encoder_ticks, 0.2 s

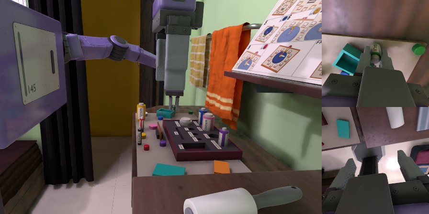R joints 151 46 54 119 -19 -101 89, 390 -167 297, 0 0 -100, 0 -100 0, 94. L joints 101 53 46 45 96 84 -136, 561 580 48, 0 1 -100, 100 -10 0, 23. Torso joints 682. Base. Camera 331 -499 333, 14 96 -25, 99 -14 4
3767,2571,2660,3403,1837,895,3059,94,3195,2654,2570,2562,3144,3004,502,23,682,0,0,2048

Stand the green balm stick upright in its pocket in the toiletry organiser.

3768,2572,2660,3404,1837,895,3060,94,3236,2666,2558,2590,3123,3027,508,18,682,0,0,2048
